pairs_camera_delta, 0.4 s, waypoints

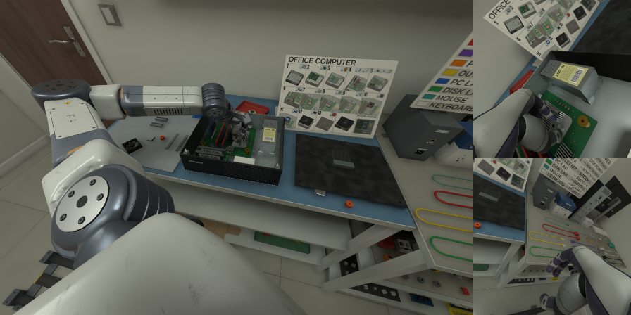R 454 221 236, 0 67 74, 71 -52 47, 37, tips 15 20 124, 24 73 125, 6 73 125, -10 40 66, -22 39 60. L 11 -75 666, -1 68 74, -62 58 -54, 5, tips 16 -33 124, 15 -61 126, 7 -44 64, -10 -41 57, -22 -42 52. Base. Head 45 48. Camera 509, 0 -67 -74

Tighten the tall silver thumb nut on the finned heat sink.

R: position x=+0 y=+0 z=+0 rotation rx=-0.1 ry=+0.0 rz=+0.0 grip=+1 thumb thumb_x=+0 thumb_y=+0 thumb_z=+0 index index_x=+0 index_y=+0 index_z=+0 middle middle_x=+0 middle_y=+0 middle_z=+0 ring ring_x=+0 ring_y=+0 ring_z=+0 little little_x=+0 little_y=+0 little_z=+0 | L: position x=+0 y=+0 z=+1 rotation rx=+0.0 ry=+26.4 rz=+28.0 grip=-5 thumb thumb_x=+1 thumb_y=-14 thumb_z=-5 index index_x=+2 index_y=+16 index_z=-5 middle middle_x=+0 middle_y=-1 middle_z=-2 ring ring_x=-1 ring_y=-1 ring_z=-1 little little_x=+0 little_y=+0 little_z=-1 | base forward=+0 left=+0 turn_left=+0.0 | head pan=-0.1 tilt=+0.0
